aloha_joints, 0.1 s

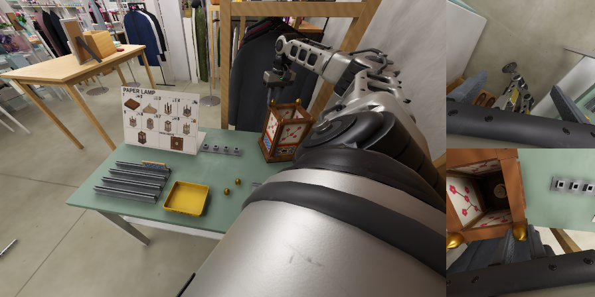R joints 35 89 -30 62 87 -94 -168, 318 -672 259, 0 0 -100, 64 77 0, 24. L joints 109 105 -85 132 103 -111 81, 240 400 331, 0 0 -100, 79 -62 0, 110. Torso joints 458. Base. Head -50 45. Camera 92 -62 574, 46 -54 -71, -77 -64 0
[1.907, 1.826, -1.488, 2.304, 1.791, -1.929, 1.418, 1.00, 0.615, 1.550, -0.524, 1.075, 1.510, -1.643, -2.935, 0.21, 0.458, 0.000, 0.000, 0.000, -0.872, 0.784]

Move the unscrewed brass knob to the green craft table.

[1.907, 1.828, -1.489, 2.303, 1.790, -1.928, 1.416, 1.00, 0.660, 1.538, -0.489, 1.074, 1.464, -1.709, -2.933, 0.00, 0.458, 0.000, 0.000, 0.000, -0.869, 0.784]
